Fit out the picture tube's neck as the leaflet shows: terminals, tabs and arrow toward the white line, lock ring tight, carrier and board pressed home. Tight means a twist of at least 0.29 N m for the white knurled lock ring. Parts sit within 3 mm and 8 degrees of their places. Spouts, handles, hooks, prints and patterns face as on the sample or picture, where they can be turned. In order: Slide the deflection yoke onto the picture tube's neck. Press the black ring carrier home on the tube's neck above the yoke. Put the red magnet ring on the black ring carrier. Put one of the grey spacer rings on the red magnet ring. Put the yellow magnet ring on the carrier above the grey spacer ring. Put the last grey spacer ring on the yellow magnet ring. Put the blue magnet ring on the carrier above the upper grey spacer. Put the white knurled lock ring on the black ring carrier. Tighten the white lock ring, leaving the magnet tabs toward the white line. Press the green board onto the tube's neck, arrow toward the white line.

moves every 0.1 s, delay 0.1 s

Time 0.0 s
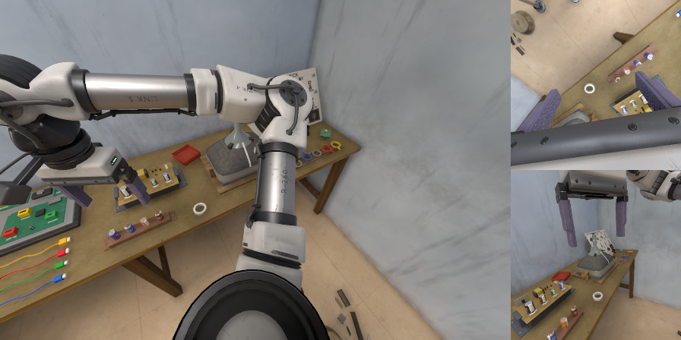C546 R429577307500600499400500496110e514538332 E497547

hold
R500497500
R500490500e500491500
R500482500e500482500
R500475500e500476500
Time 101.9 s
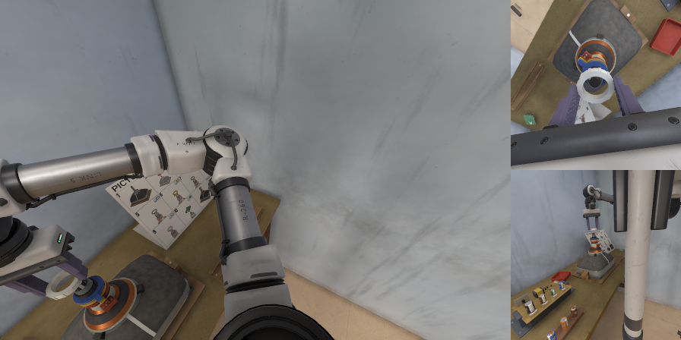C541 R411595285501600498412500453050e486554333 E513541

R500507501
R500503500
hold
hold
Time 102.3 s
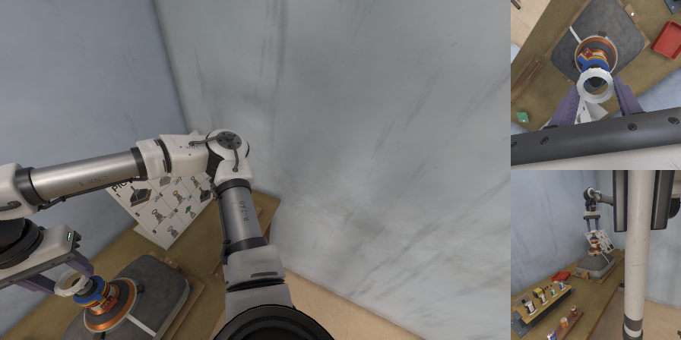C541 R410597286500600499413500450050e486555334 E513541

hold
R500506500496500498500
R499512500492500496500
R499516501490500494500
R499515501491500495500
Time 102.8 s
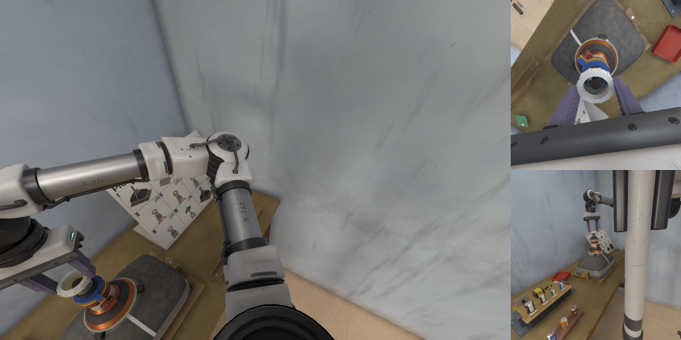C541 R410600286504600492413499450050e485559335 E513541

R500512501495500497500
R500508500
R501504499500500500500
R502502497
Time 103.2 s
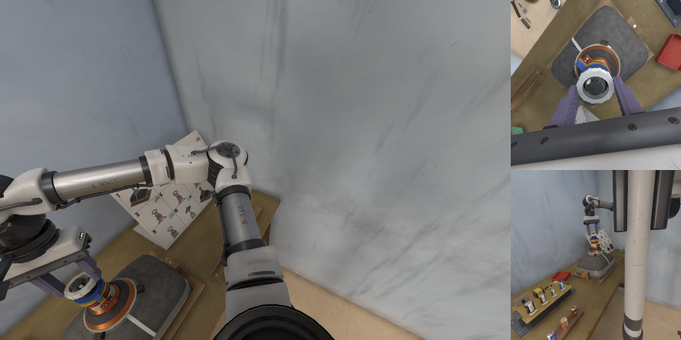C541 R410604286508599486413500450050e485563335 E513541

R502502498501500501500
R501504498503500502500
R501506499508500504500
R500507499511500506500
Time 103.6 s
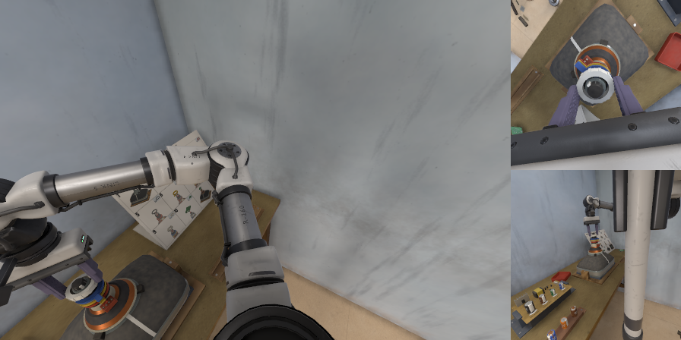C541 R410605286505599489413499450050e486562335 E513541

R500505499508500505500
hold
R500500499500500501500
hold
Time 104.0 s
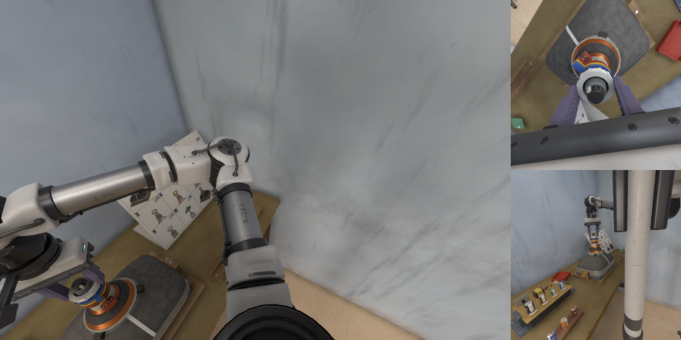C541 R410607286500600499413500450050e486560335 E513541

hold
R500501499500508500500
R500501499500518500500
R500501499499535500500
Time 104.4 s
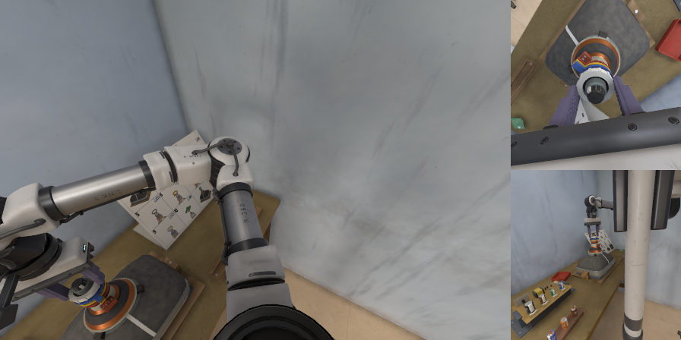C541 R410607286500600500410500456050e486559335 E513541

R500501499499550500500
R500501499499558499500
R500501499500560499500
R500501499500560500500
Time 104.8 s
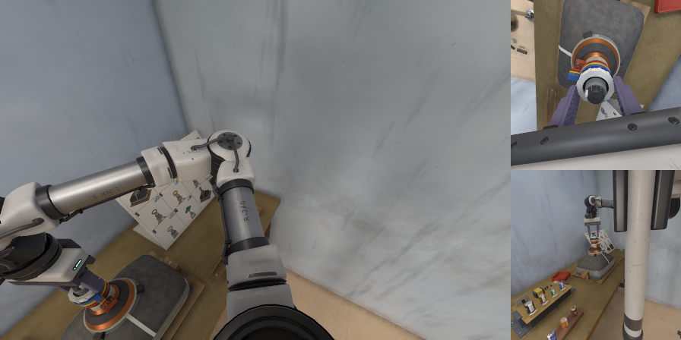C541 R410607286500600499402500522050e488553334 E513541

R500501499500560500500
R500501499500560500500
R500501499500560500500
R500501499500560500500e501489497
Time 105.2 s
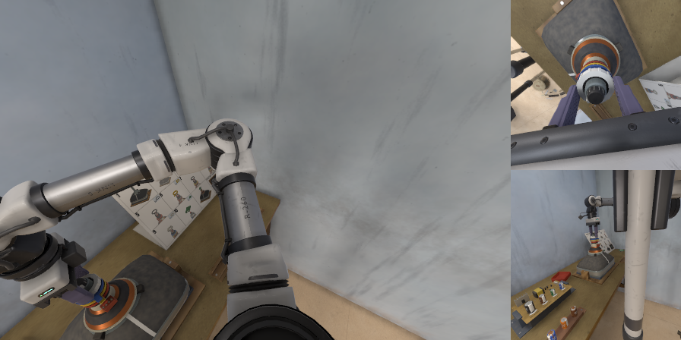C541 R411607286500600500451500587050e489545332 E513541

R499501499500560500500e500501501
R499501500499560500500
R499501500499560500500e500500500
R499501500500560500500e499501500
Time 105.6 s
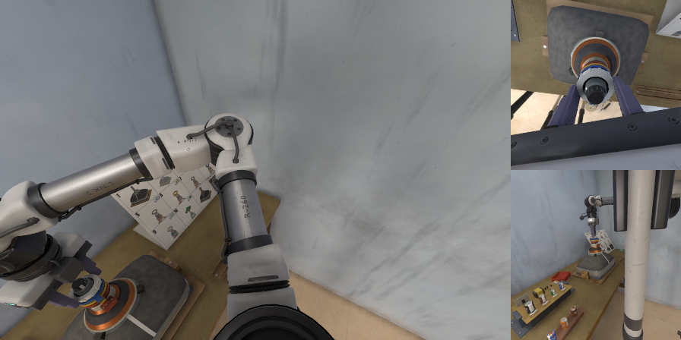C541 R410607286500600499531501595050e489544331 E513541

R499501500500559499500e499501500
R500501500500559500500e499502500
R500501500500560500500e501499500
R500501500500560500500e500505502
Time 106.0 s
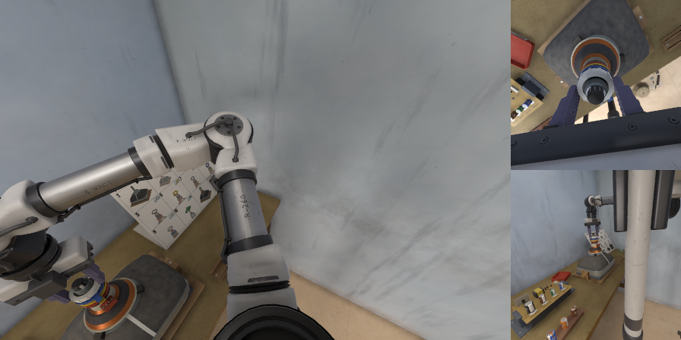C541 R411608286500600499591501542050e489545332 E513541

R500501500500560499500e499501500
R500501500500560499500
R500500500500556499510
R501500501500537500508
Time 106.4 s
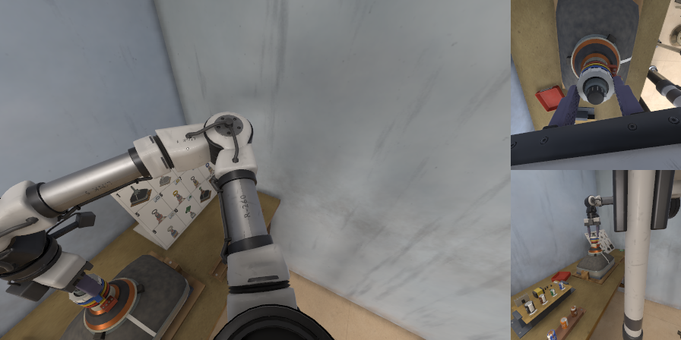C541 R410607286500600499592500461050e489541330 E513541

hold
hold
R499500499500496499500
R499500499500478500500
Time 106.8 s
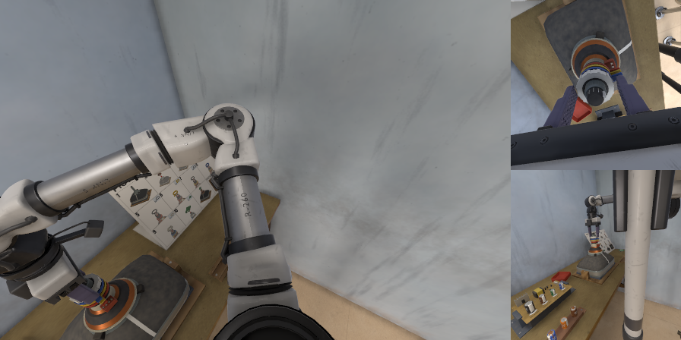C541 R411607286500600499581500442058e490540330 E513541

R500500500500458500500e498518507
R500500501500446500500
R500500500500443500500
R499500500500443500500
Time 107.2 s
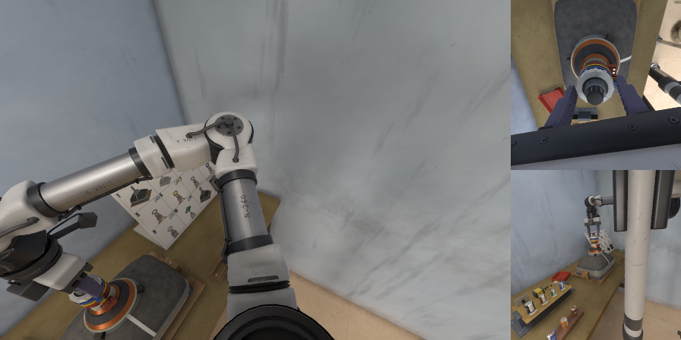C541 R410608286500600499600500495058e488547332 E513541

R500499500500443500500e497520505
R500500500500443500500
R500500500499443501500
R500500500500444500500
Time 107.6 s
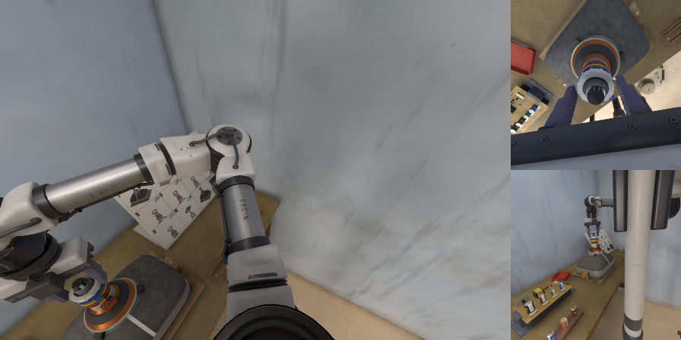C541 R410607286500600499573500568058e487554334 E513541

R500500500500444500500
R499500499500443500500
R500500500500443501500e497517502
R500500500500443501500
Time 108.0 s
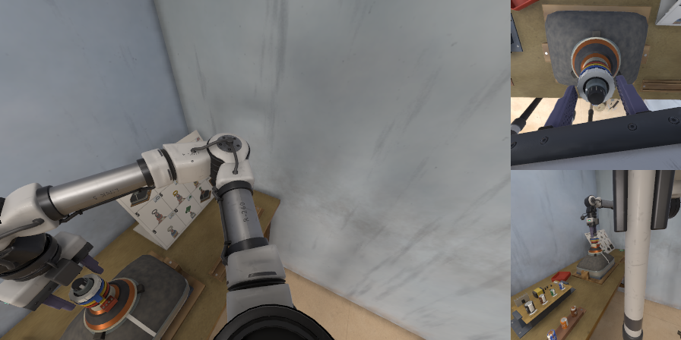C541 R410607286500600499504501600058e486560335 E513541

R500500500500443500500
R500500500500443500500e499502500
R500500500500444500500e501497500
R500500500500444500500
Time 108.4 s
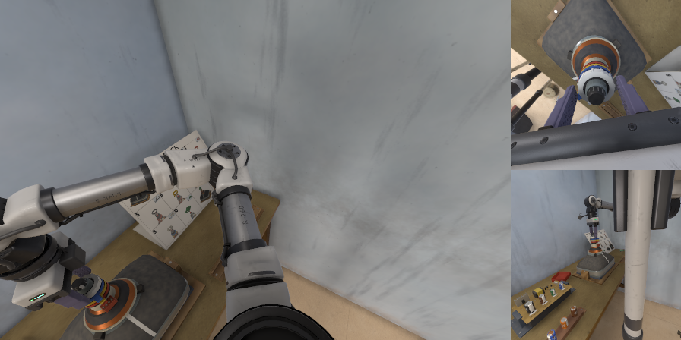C541 R411607286500600499432501573058e486562335 E513541

R500500500500443500500
R500500500500443500500e501497500
R500500500500443500500e502494500
R500500500500443500500
